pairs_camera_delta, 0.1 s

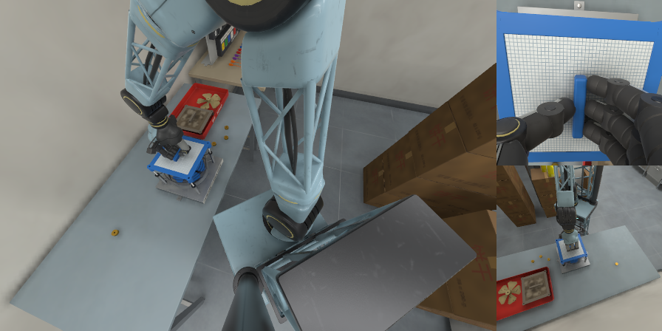R -300 -58 703, -4 48 88, -95 -28 11, 8, tips 0 -16 175, 30 15 178, 0 15 178, -30 15 177. Camera 804, 0 -49 -87

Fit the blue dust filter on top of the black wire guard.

position x=-2 y=+2 z=+4 rotation rx=+0.3 ry=-1.1 rz=+0.6 grip=-8 thumb thumb_x=+0 thumb_y=+19 thumb_z=-8 index index_x=+0 index_y=-10 index_z=-3 middle middle_x=+0 middle_y=-11 middle_z=-3 ring ring_x=+0 ring_y=-11 ring_z=-5
